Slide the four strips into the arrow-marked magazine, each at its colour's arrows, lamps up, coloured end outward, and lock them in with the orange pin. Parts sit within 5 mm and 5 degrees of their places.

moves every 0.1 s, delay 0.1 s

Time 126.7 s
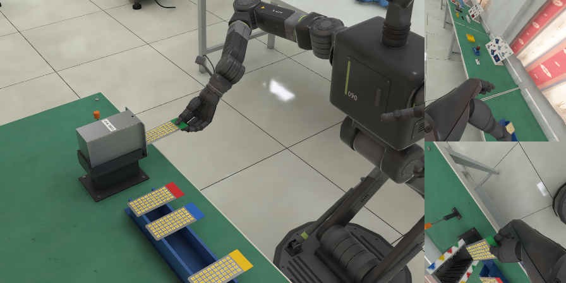C537 R475714551430514430492596528000t516544624i519556625m504551625r487548622l472550609e531669647 L587638428410539483471472591096t515512623i521394624m504394625r487393622l472396602e687638426

R496498495503502509500
R495498496503502507500
R494499496
R494499496
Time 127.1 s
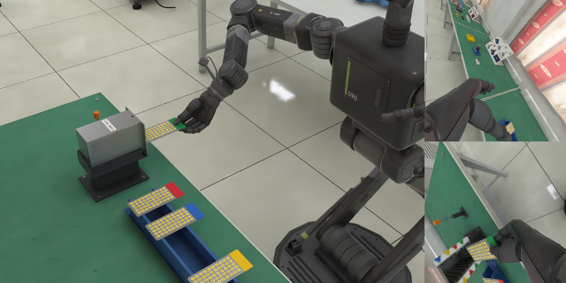C537 R473714549427510432483593532000t515544624i519556625m504551625r488547621l472550609e529670645 L587638428410539483471472591096t515512623i521394624m504394625r487393622l472396602e687638426

R494499496
R495499496i500478489
R494500496
R494500496
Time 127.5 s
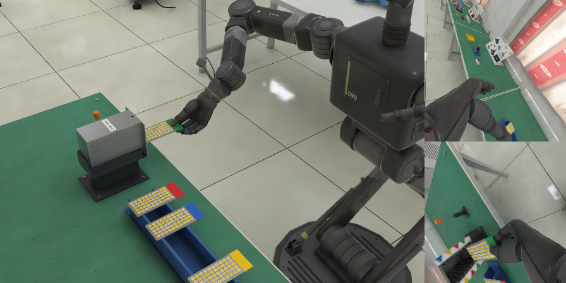C537 R471714548427510432483593532000t515544624i521555625m504551625r488547621l472550609e527671643 L587638428410539483471472591096t515512623i521394624m504394625r487393622l472396602e687638426

Ri498480490r500498499
R501500500
hold
hold
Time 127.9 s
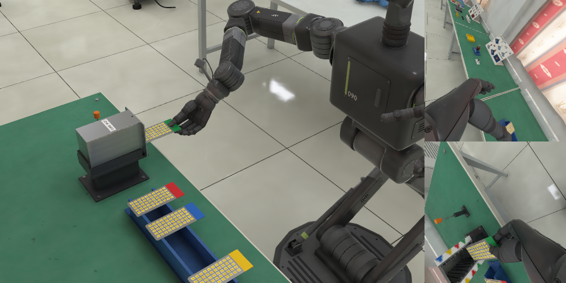C537 R471714547427510432483593532000t516544624i522555625m504551625r488547621l472550609e526671642 L587638428410539483471472591096t515512623i521394624m504394625r487393622l472396602e687638426

R500499501
hold
hold
R504499502501500501500
R508499505
